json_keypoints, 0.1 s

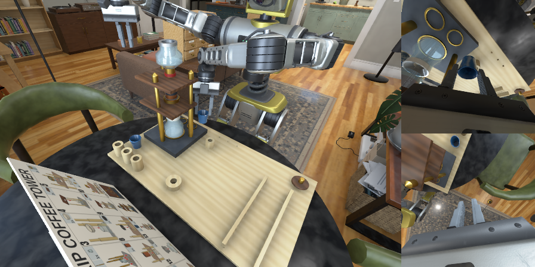R 386 -369 1104, 0 0 -100, 66 -75 0, 17. L 285 -73 884, 28 19 -94, -55 84 1, 45. Base. Camera 792 312 1296, -61 -47 -64, -64 77 4
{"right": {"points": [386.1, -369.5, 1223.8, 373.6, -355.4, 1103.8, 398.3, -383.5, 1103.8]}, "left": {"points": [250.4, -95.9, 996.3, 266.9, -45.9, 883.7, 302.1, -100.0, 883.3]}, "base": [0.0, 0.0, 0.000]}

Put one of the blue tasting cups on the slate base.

{"right": {"points": [386.1, -369.6, 1223.8, 373.6, -355.4, 1103.8, 398.3, -383.5, 1103.8]}, "left": {"points": [247.7, -123.1, 977.4, 278.7, -84.0, 864.7, 296.2, -137.8, 865.1]}, "base": [-0.2, 0.0, 0.000]}
